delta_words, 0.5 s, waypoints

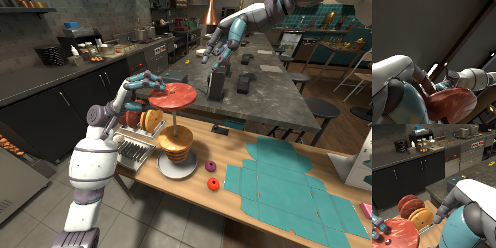R 79 123 438, -54 82 -19, -33 0 94, 32, tips 21 22 154, 22 94 155, 8 55 93. L -86 217 389, 99 8 8, -8 100 2, 41, tips 21 -27 153, 30 -89 154, 5 -89 154. Base. Head 6 41. Camera 623, 0 66 75, 100 0 0

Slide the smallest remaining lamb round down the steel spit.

R left 47 down 12 near 17 close 9t500504500i500495500m501500500 L left 43 near 3 open 1t500500501i500499500m500500501 B500500500 E501500
